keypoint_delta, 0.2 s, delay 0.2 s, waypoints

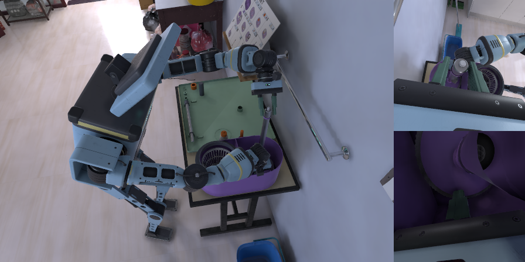R 210 1156 653, 8 99 11, 98 -9 15, 0. L 224 784 716, 4 70 -71, -100 -1 -6, 37. Base. Camera 1959, -6 77 63, 100 7 0

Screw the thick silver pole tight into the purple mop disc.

R500502500495501499504500501 L454498483602502503580503563 B500500500
